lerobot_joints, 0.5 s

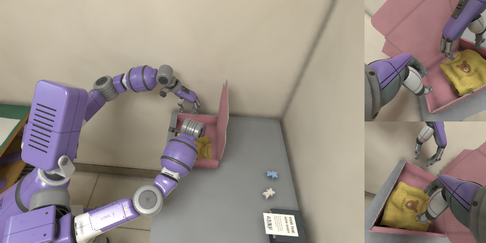R joints 129 0 -71 51 82 -70 -5, 659 120 112, -1 0 -100, 58 81 -1, 66, tips 15 6 124, 21 87 126, 4 87 125, -12 88 122. L joints 135 49 -78 74 87 -71 3, 674 272 148, 2 1 -100, -93 36 -1, 34, tips 15 -24 124, 21 -72 126, 4 -74 125, -13 -73 121. Torso joints 245. Base. Camera 416 -528 1002, 19 64 -74, 96 -27 1
{"right_j1.pos": 129.2, "right_j2.pos": 0.3, "right_j3.pos": -70.6, "right_j4.pos": 51.1, "right_j5.pos": 82.4, "right_j6.pos": -69.7, "right_j7.pos": -4.9, "right_grip.pos": 69, "right_thumb_x.pos": 14.6, "right_thumb_y.pos": 6.0, "right_thumb_z.pos": 124.4, "right_index_x.pos": 21.2, "right_index_y.pos": 87.5, "right_index_z.pos": 125.6, "right_middle_x.pos": 3.7, "right_middle_y.pos": 87.2, "right_middle_z.pos": 125.2, "right_ring_x.pos": -12.4, "right_ring_y.pos": 88.2, "right_ring_z.pos": 122.0, "left_j1.pos": 135.3, "left_j2.pos": 49.4, "left_j3.pos": -78.0, "left_j4.pos": 74.0, "left_j5.pos": 86.8, "left_j6.pos": -71.4, "left_j7.pos": 3.5, "left_grip.pos": 35, "left_thumb_x.pos": 15.2, "left_thumb_y.pos": -24.3, "left_thumb_z.pos": 124.4, "left_index_x.pos": 21.1, "left_index_y.pos": -72.0, "left_index_z.pos": 125.6, "left_middle_x.pos": 4.0, "left_middle_y.pos": -74.2, "left_middle_z.pos": 124.9, "left_ring_x.pos": -12.6, "left_ring_y.pos": -72.6, "left_ring_z.pos": 121.4, "t1.pos": 244.6, "forward.pos": 0.0, "left.pos": 0.0, "turn_left.pos": 0.0}

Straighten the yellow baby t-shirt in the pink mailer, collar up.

{"right_j1.pos": 130.7, "right_j2.pos": -7.3, "right_j3.pos": -77.9, "right_j4.pos": 33.7, "right_j5.pos": 96.6, "right_j6.pos": -65.5, "right_j7.pos": -24.3, "right_grip.pos": 69, "right_thumb_x.pos": 14.7, "right_thumb_y.pos": 6.5, "right_thumb_z.pos": 124.3, "right_index_x.pos": 21.1, "right_index_y.pos": 86.9, "right_index_z.pos": 125.5, "right_middle_x.pos": 3.8, "right_middle_y.pos": 87.4, "right_middle_z.pos": 125.2, "right_ring_x.pos": -12.3, "right_ring_y.pos": 87.6, "right_ring_z.pos": 122.0, "left_j1.pos": 137.1, "left_j2.pos": 49.0, "left_j3.pos": -77.2, "left_j4.pos": 72.5, "left_j5.pos": 88.3, "left_j6.pos": -74.0, "left_j7.pos": 2.8, "left_grip.pos": 35, "left_thumb_x.pos": 15.3, "left_thumb_y.pos": -22.3, "left_thumb_z.pos": 124.4, "left_index_x.pos": 21.1, "left_index_y.pos": -71.0, "left_index_z.pos": 125.6, "left_middle_x.pos": 4.0, "left_middle_y.pos": -71.2, "left_middle_z.pos": 124.9, "left_ring_x.pos": -12.6, "left_ring_y.pos": -71.3, "left_ring_z.pos": 121.5, "t1.pos": 241.9, "forward.pos": 0.1, "left.pos": -0.1, "turn_left.pos": 0.0}
